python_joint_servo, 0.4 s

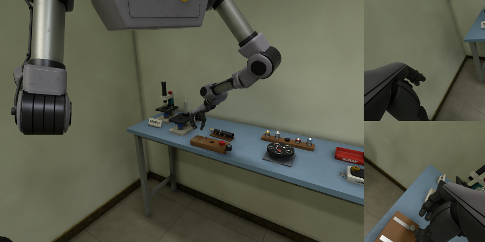R joints -38 22 105 37 -30 -28, 227 -342 89, 1 0 -100, 93 36 1, 23, tips 15 28 124, 22 66 125, 5 66 125, -11 40 67, -27 37 59. L joints -28 17 130 13 -64 3, 330 301 256, 0 -1 -100, -99 14 -1, 96, tips 15 12 123, 26 -105 124, 5 -106 125, -16 -106 122, -40 -102 103. Torso joints 681. Base. Camera -614 328 561, 77 -52 -37, -57 -82 -4
right.servo_j([-0.667, 0.384, 1.829, 0.641, -0.531, -0.486])
right.gripper.move(0.023)
right.move_thumb(0.015, 0.028, 0.124)
right.move_index(0.022, 0.066, 0.125)
right.move_middle(0.005, 0.066, 0.125)
right.move_ring(-0.011, 0.040, 0.067)
right.move_little(-0.027, 0.037, 0.059)
left.servo_j([-0.488, 0.289, 2.276, 0.233, -1.112, 0.060])
left.gripper.move(0.096)
left.move_thumb(0.015, 0.012, 0.123)
left.move_index(0.026, -0.105, 0.124)
left.move_middle(0.005, -0.106, 0.125)
left.move_ring(-0.016, -0.106, 0.122)
left.move_little(-0.040, -0.102, 0.103)
torso.move(0.681)
base.move(0.000, 0.000, 0.000)

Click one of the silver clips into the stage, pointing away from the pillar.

right.servo_j([-0.653, 0.380, 1.808, 0.658, -0.536, -0.509])
right.move_thumb(0.015, 0.029, 0.124)
right.move_ring(-0.011, 0.039, 0.066)
left.servo_j([-0.488, 0.290, 2.276, 0.234, -1.112, 0.061])
